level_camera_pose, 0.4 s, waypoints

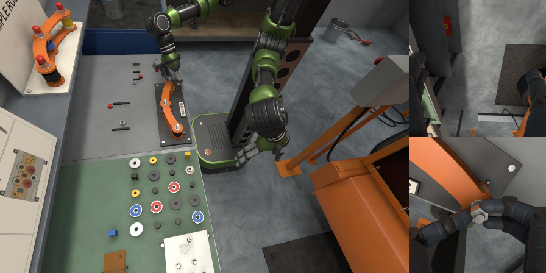R -81 634 688, -4 100 5, -72 -6 69, 9, tips 0 -14 127, 12 12 129, -12 12 129. L 254 571 278, -1 100 -9, 99 2 13, 126, tips 0 75 145, 12 -74 147, -12 -74 147. Base. Camera 702, 10 84 53, 99 -12 0
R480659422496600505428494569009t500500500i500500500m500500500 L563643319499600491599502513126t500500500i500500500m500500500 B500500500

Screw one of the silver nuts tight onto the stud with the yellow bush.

R480658422501600505516495599000t500508496i500495498m500494497 L563643319498600491599503512126
